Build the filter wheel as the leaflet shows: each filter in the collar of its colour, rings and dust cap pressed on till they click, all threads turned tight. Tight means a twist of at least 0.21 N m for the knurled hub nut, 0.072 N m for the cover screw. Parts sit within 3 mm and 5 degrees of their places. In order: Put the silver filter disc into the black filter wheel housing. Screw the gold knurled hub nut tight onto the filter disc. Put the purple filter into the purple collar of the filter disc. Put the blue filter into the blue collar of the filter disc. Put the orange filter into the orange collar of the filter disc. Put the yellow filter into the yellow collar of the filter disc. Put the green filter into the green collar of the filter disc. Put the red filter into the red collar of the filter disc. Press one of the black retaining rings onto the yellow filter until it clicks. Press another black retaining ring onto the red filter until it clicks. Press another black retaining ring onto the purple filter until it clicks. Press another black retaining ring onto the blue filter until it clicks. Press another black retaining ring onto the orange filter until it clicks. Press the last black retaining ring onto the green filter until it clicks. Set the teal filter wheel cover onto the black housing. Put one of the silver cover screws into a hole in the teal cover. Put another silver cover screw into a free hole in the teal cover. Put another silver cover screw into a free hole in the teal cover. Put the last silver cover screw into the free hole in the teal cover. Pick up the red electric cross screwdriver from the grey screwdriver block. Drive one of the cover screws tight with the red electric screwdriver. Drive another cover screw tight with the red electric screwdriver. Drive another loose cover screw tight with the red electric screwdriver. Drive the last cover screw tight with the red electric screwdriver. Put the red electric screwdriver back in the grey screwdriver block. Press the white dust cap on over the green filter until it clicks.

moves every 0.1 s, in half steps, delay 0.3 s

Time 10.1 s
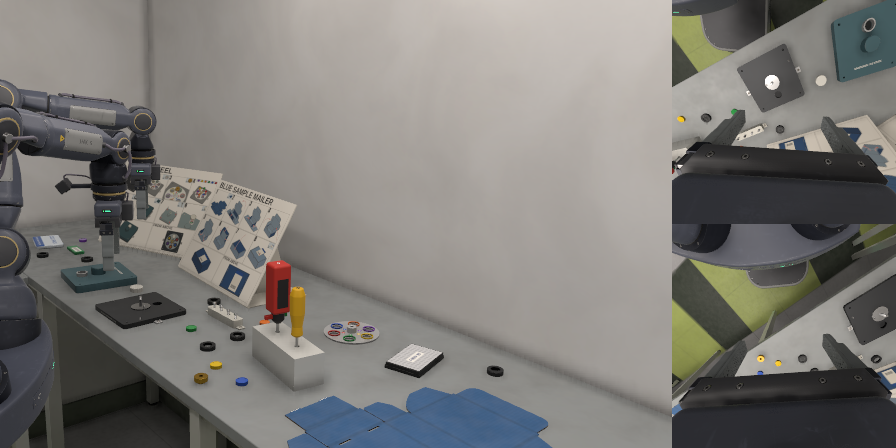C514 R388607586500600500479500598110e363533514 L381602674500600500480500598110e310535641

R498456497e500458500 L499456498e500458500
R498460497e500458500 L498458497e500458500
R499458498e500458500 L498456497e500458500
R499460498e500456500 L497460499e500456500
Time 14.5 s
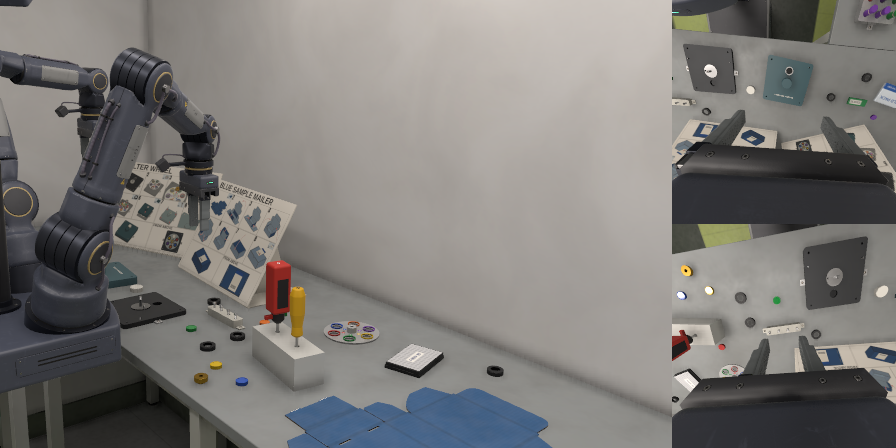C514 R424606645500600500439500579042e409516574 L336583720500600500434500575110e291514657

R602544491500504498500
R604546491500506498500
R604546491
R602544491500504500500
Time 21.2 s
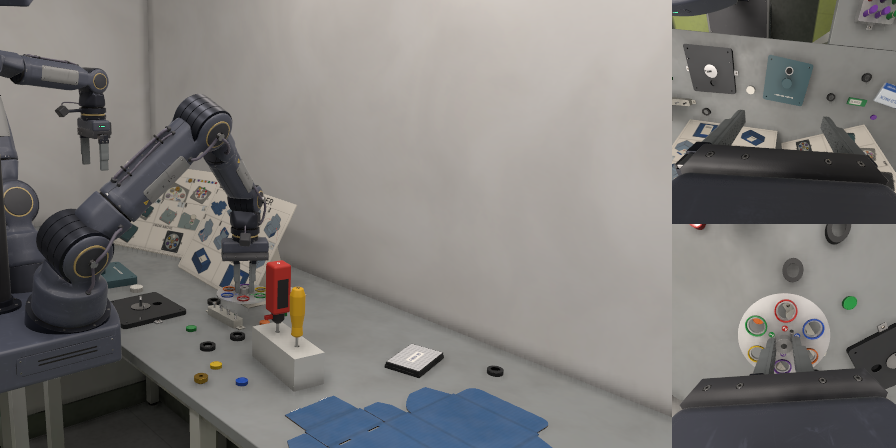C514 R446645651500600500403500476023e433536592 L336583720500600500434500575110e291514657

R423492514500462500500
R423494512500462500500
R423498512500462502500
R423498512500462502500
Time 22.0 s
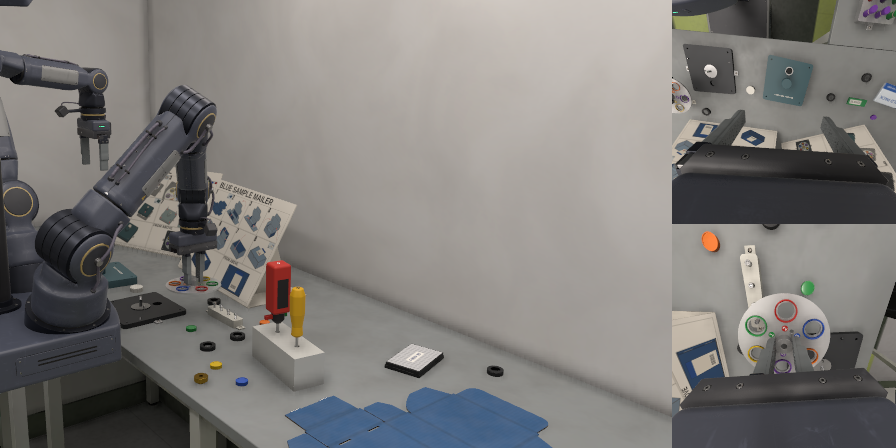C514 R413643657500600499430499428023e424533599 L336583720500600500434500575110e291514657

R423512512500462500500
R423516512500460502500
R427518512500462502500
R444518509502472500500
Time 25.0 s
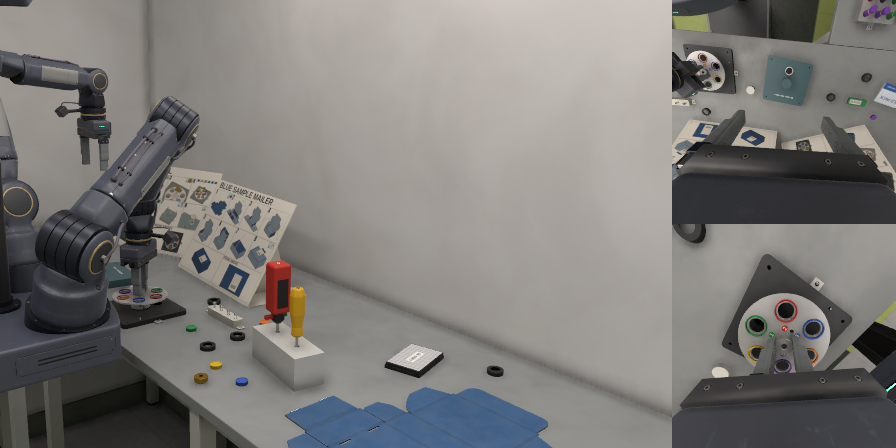C514 R380653663500600500482500402023e413540617 L336583720500600500434500575110e291514657

R500502498
R500506498
R500518498
R500524498
R500518498
R500506498502498498500
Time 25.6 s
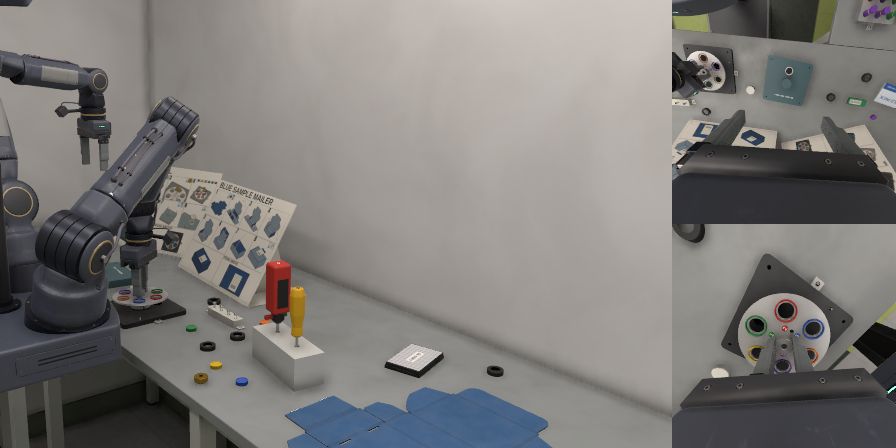C514 R380654663500600500482500402023e413540618 L336583720500600500434500575110e291514657

hold
hold
R500502498
R500506498
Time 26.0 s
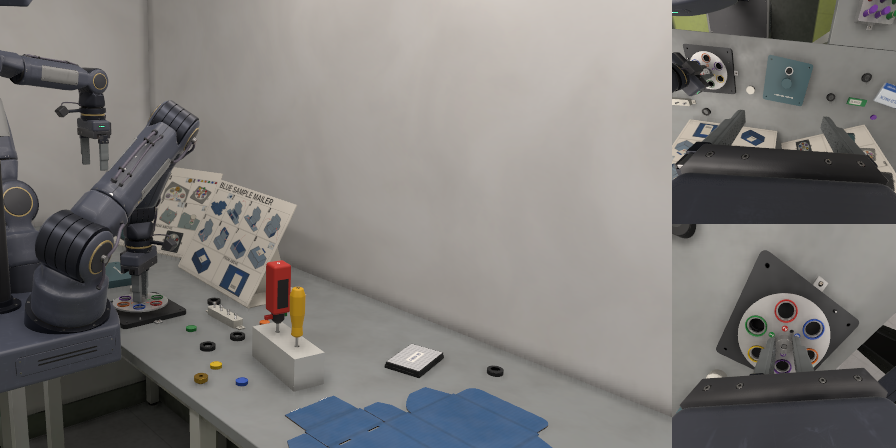C514 R380658663500600500482500402023e412542620 L336583720500600500434500575110e291514657

R500510498
R500510498
hold
hold
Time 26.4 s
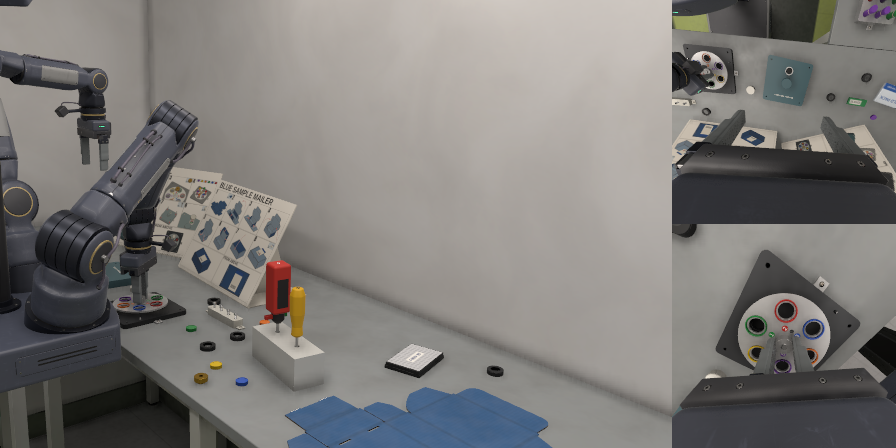C514 R380658663501600500482500402023e412543620 L336583720500600500434500575110e291514657

R500500498
hold
R500500498500500500512
hold
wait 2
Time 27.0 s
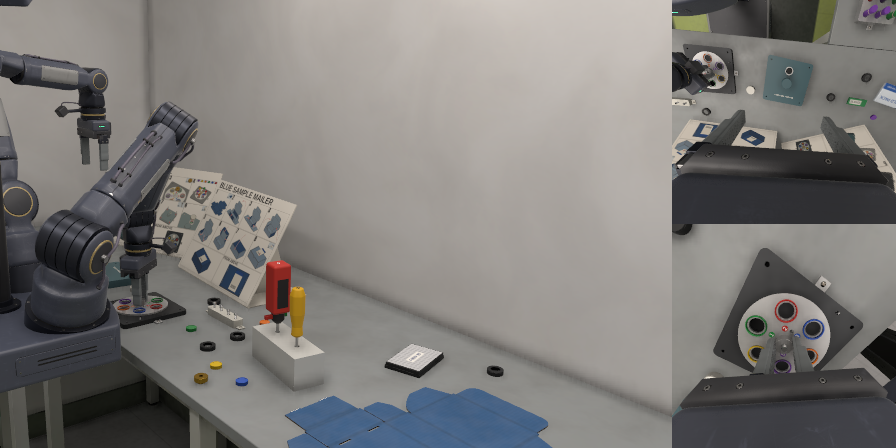C514 R380660663501600500482500402023e412543621 L336583720500600500434500575110e291514657

R500496498
R500476496
R504454492502502500510
R518446465502508500500
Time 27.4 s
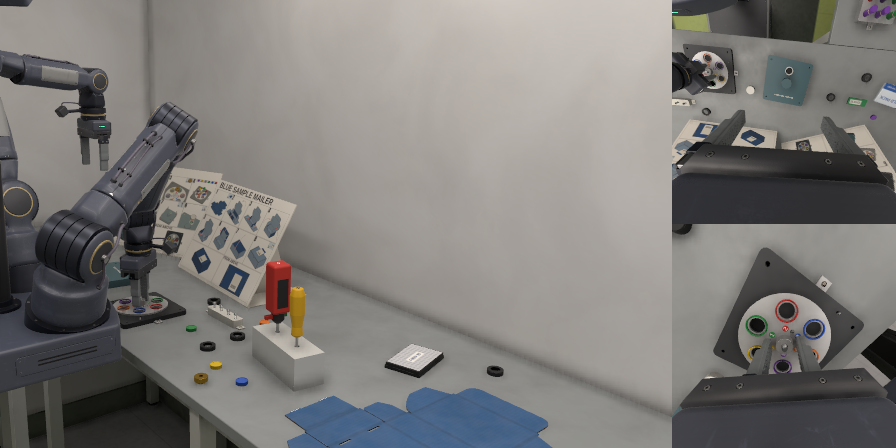C514 R380660663501600500482500402035e412543621 L336583720500600500434500575110e291514657

R535452436500512502500
R550470413498514502500
R555486405500514500500
R557494397500516500500
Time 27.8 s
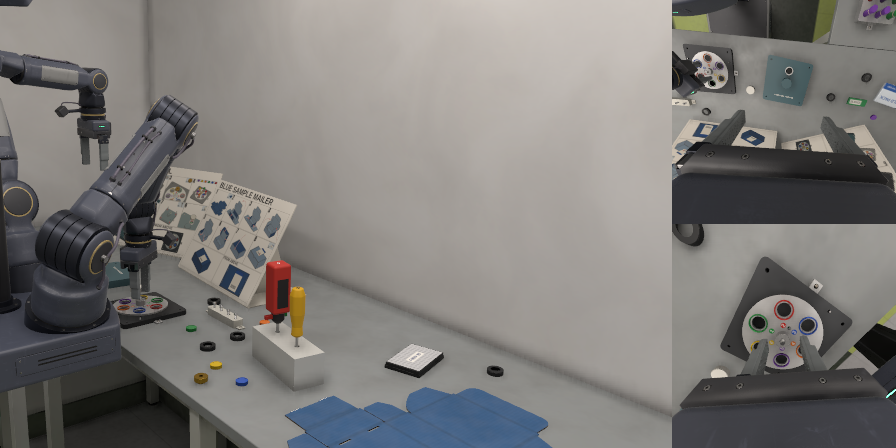C514 R382653661501600501480501402045e413538615 L336583720500600500434500575110e291514657

R555498399500514500500
R557500399498514500500e526478421
R559500397498514500500
R559498397500514500500
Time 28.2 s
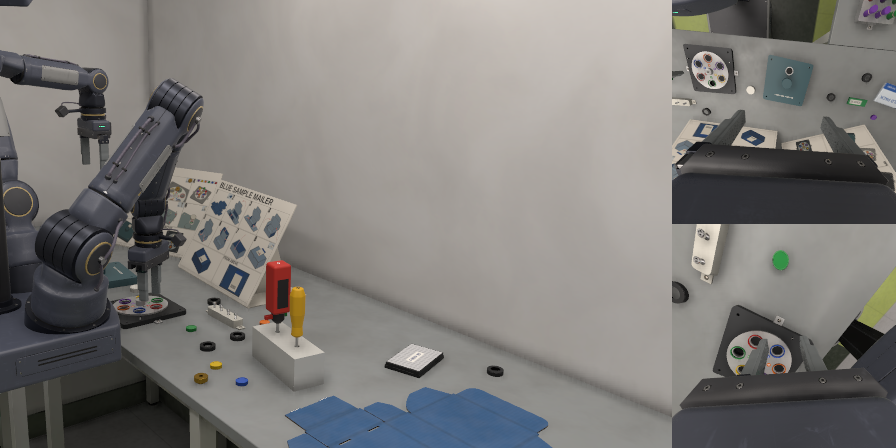C514 R393648642500600501470501405045e419529599 L336583720500600500434500575110e291514657

R557498399500514500500
R555500399500514500500
R557500399498514498500
R557498401498514498500
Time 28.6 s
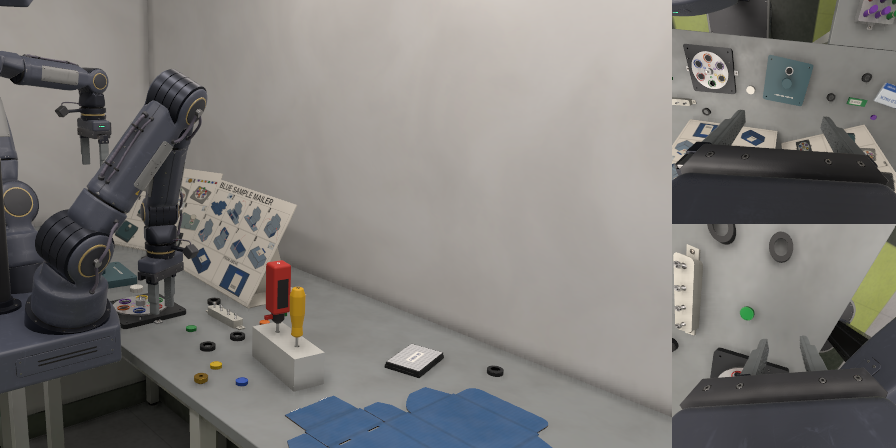C514 R405648621500600501460501408045e423524581 L336583720500600500434500575110e291514657

R557498401500512500500
R557500397500514500500
R557502397500514500500
R555504401498514500500
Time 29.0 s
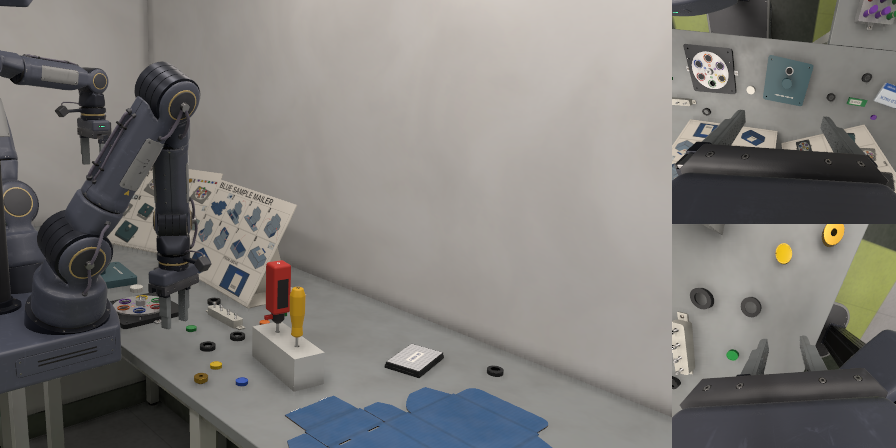C514 R417648601500600500451500413045e422521563 L336583720500600500434500575110e291514657

R553510407498514500500
R540518428498510498500
R527524451500506498500
R513518477
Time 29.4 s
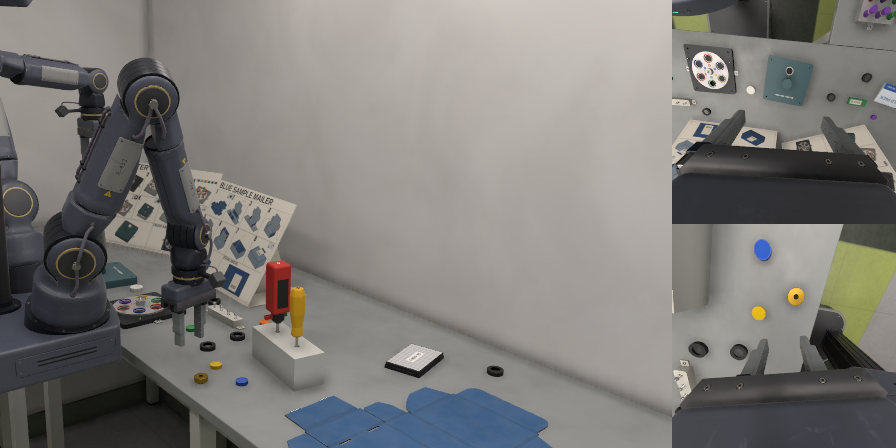C514 R429649580500600501443500418045e417520548 L336583720500600500434500575110e291514657

R504508494500502500500
hold
R498498500
R498500498
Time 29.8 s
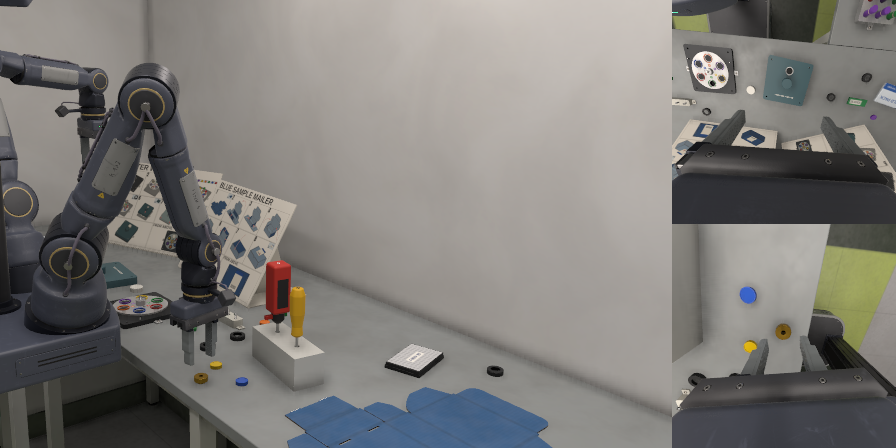C514 R436653569500600501438500421045e420522545 L336583720500600500434500575110e291514657

R498516498
R500532500
R500540500
R500538500
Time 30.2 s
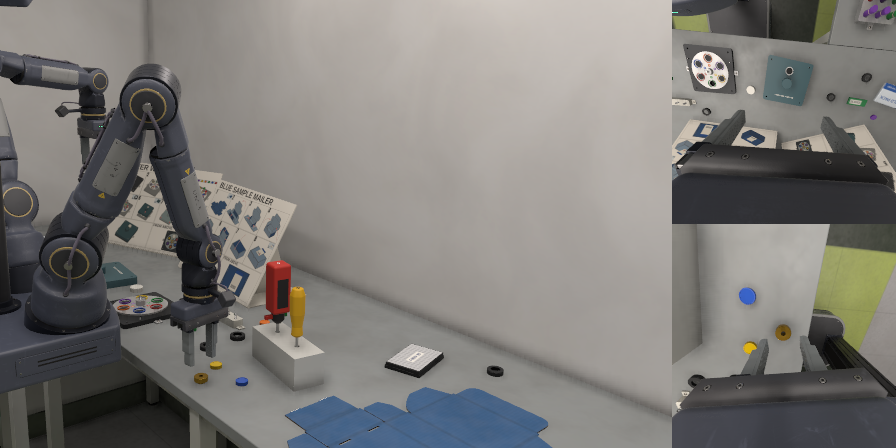C514 R436654569500600500438500422045e420522545 L336583720500600500434500575110e291514657

R500532498
R500524498
R500512498
hold
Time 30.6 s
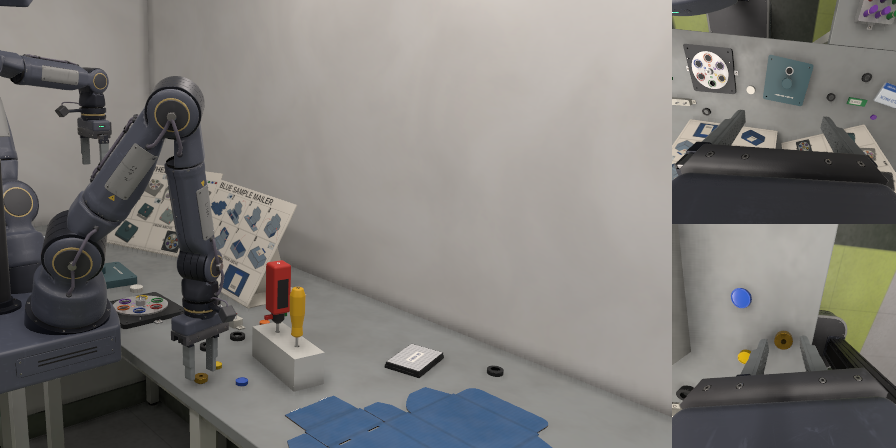C514 R436662569500600500438500422045e429526551 L336583720500600500434500575110e291514657

R498500500
R498500500500500500479
hold
hold
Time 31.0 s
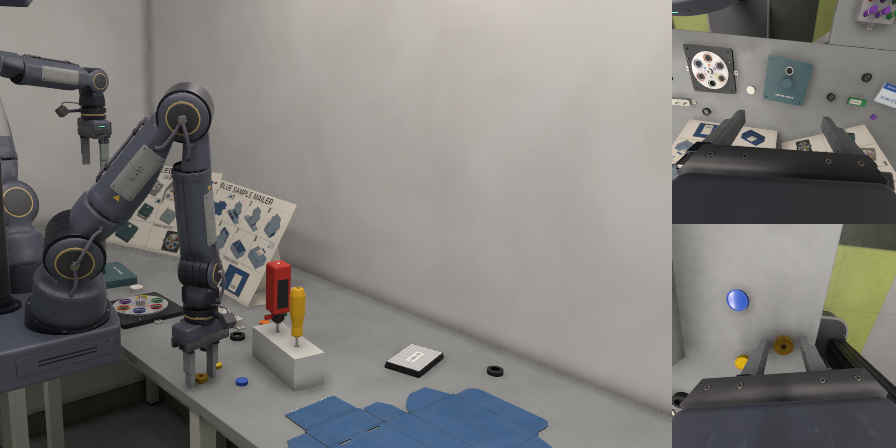C514 R436664569500600500438500422045e432529556 L336583720500600500434500575110e291514657

hold
hold
hold
hold
